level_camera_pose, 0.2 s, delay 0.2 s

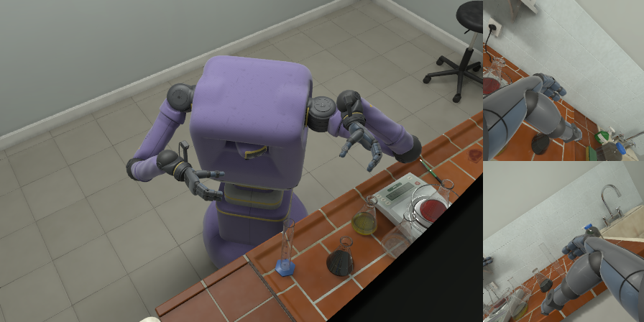R -96 1104 868, 98 16 -8, -5 -19 -98, 83, tips 17 -11 104, 26 92 107, 7 92 107. L 291 958 836, -50 21 -84, -86 -10 49, 65, tips 17 -2 107, 26 -83 107, 7 -83 107. Camera 1291, -2 75 66, 100 3 0
R476776467598516492495481402083t500500500i500500500m500500500 L573740459450521416414490549065t500500500i500500500m500500500

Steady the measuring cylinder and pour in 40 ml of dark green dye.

R489782447595532495500486401083 L573757448461543418408493539073t500506499i500499500m500499499
